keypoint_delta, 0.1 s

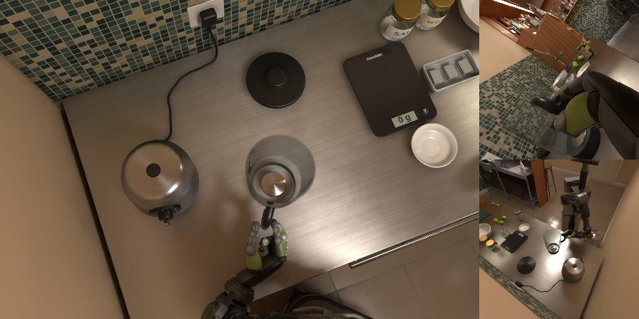R 61 985 85, -9 -17 98, 99 5 10, 21, tips 16 31 113, 26 67 113, 7 69 114, -12 46 64, -26 43 58. Camera 2039, 1 97 23, 100 -1 0

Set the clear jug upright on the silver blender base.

R513500508511501503501500500t500505499i500500500m500497500r500500500l500500499
